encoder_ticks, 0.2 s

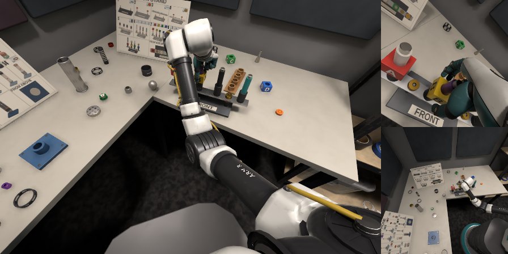R joints 54 -7 83 -29 -100 29, 630 -248 141, 0 0 -100, 78 -63 0, 61, tips 15 9 124, 24 85 125, 7 85 125, -10 40 64, -21 39 59. Torso joints 255. Base. Head -18 48. Camera 121 -27 542, 55 -21 -81, -31 -95 3
2667,1974,2995,1721,909,2383,61,15,9,124,24,85,125,7,85,125,-10,40,64,-21,39,59,255,0,0,2048,1843,2595

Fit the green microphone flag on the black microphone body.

2676,1974,2998,1721,898,2378,61,16,9,124,24,85,125,7,85,125,-10,40,66,-21,39,59,255,0,0,2048,1843,2595
